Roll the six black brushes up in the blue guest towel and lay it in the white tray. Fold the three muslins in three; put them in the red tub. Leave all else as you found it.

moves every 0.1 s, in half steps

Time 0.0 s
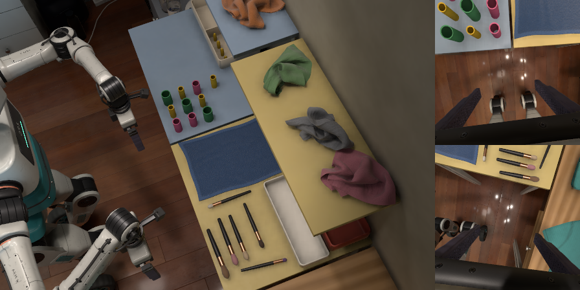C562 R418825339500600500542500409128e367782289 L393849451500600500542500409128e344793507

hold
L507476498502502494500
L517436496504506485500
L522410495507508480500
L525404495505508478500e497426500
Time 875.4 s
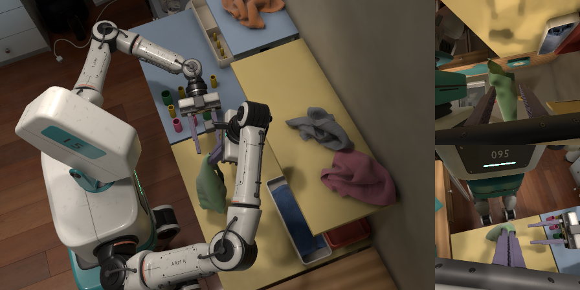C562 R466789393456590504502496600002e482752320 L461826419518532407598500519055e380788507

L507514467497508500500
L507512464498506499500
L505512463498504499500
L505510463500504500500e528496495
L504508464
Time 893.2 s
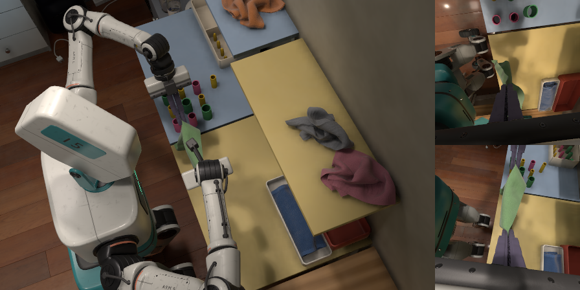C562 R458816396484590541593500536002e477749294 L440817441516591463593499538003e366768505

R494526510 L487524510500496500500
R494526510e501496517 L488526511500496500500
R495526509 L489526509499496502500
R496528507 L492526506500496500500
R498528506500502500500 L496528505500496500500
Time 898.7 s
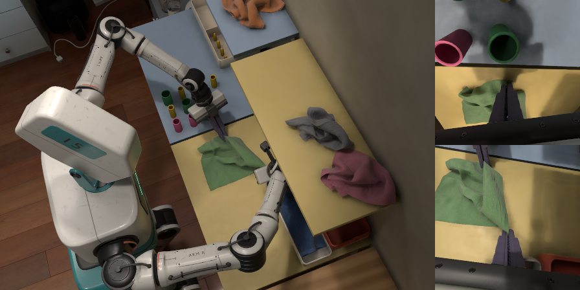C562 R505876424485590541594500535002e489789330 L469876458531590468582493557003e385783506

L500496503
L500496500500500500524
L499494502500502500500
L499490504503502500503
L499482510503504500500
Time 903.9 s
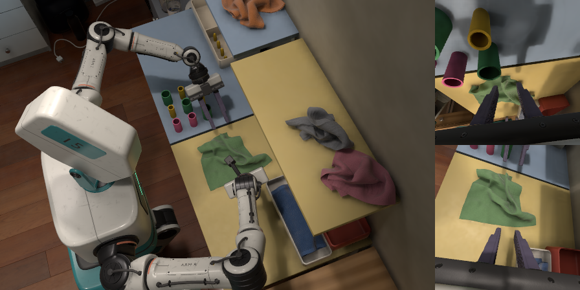C562 R487862411500587549592480534033e488766313 L466866466532574441591494542043e375789507

R437498473492500509500e493478496 L465492489
R443502478492500509500 L465494486499500502497
R443508483492500509500 L465498486497500503500
R446512486492500509500 L463500485499500504500
R451512490492500509500 L463502482
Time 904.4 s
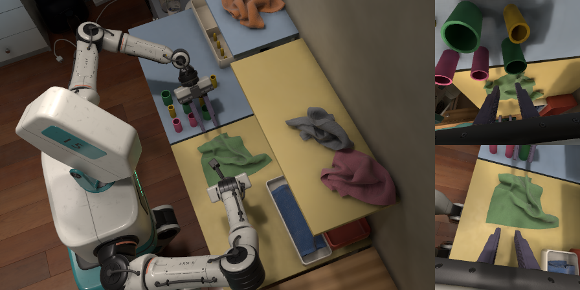C562 R472863406493590543593490535033e486763313 L456865462530574440590497543037e366789507

R451512493494500508503 L465504483499500502500
R457514495495500509500e500498518 L466506484
R463516495495500509500 L470506485497502503497
R470514495495500506500 L473508485499502504497
R476512498496500505500 L476508488
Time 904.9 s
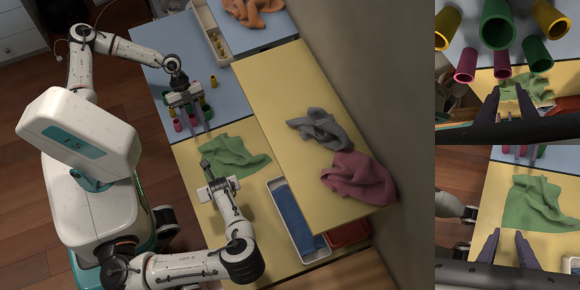C562 R462867404487591539594498535036e487763318 L448867458528574440591500542034e359789506

R483508499 L479506490
R490504499 L484506491
R496502499499500502500 L490504494
L494502498
hold
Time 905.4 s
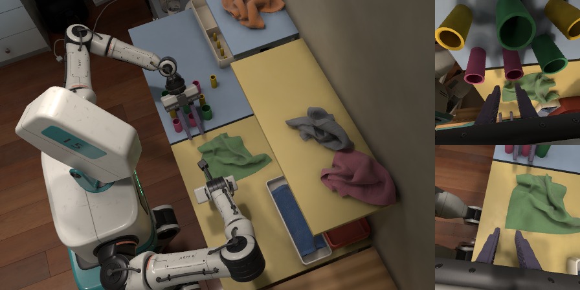C562 R460868404486591538594500535036e487763319 L444868456528574440591499542034e356789506

L498502499
hold
L500500500
hold
R499500504
R497502510
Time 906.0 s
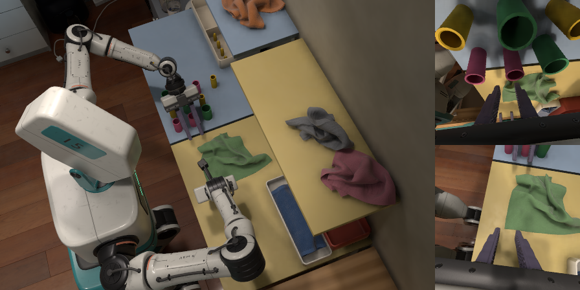C562 R459868405486591538594500535036e487763319 L444868456528574440591500542034e356789506

R493508515
R492512519
R492516522
R490518521
R491522516
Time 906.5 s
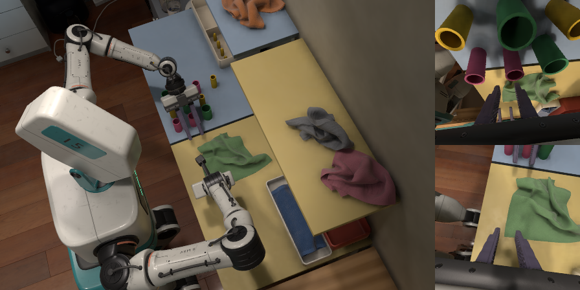C562 R457872410486591538594500535036e487766326 L444868456528574440591500542034e356789506

R495524512
R498524506
R499522504e500508516
R500516503
R500510500
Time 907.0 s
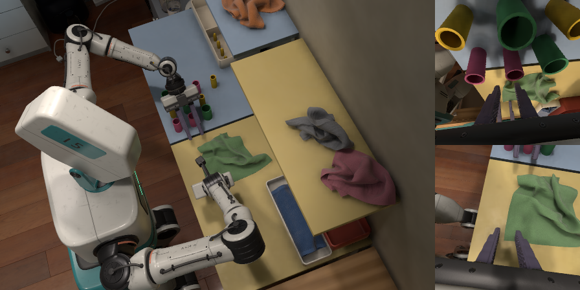C562 R456877412486591538594500535036e487769331 L444868456528574440591500542034e356789506

hold
R500506497
hold
hold
R501506498499500502496
R503506500499500502491
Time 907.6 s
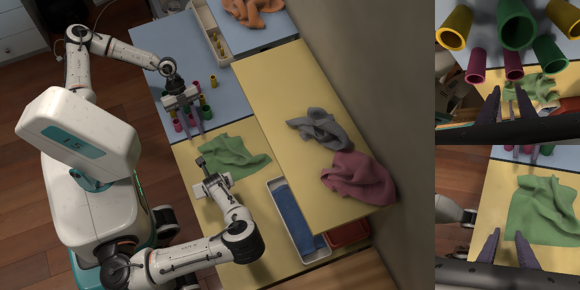C562 R457877412486591539594500535035e487769330 L444868456528574440591500542034e356789506

hold
R503506500500500500487
R504506498
R501506498499500502494
hold
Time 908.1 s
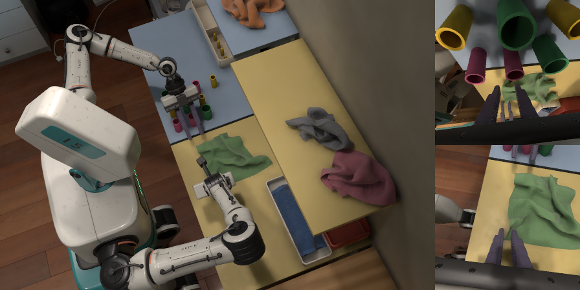C562 R457877412486591539594500535017e487769330 L444868456528574440591500542034e356789506

R501506498499500502496
hold
R501506498497500500496
R503506500
R503506500500500500497
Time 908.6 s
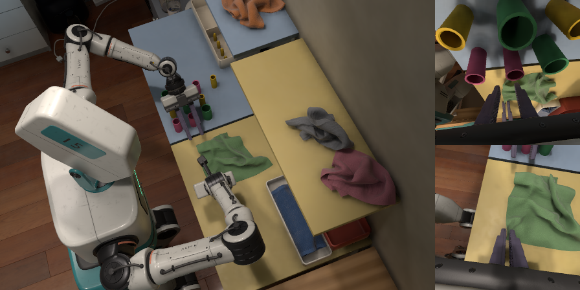C562 R458877412486591538594500535002e487770330 L444868456528574440591499542034e356789506

R504506498500500500500
R504506498
hold
R504506498
R504506498
hold
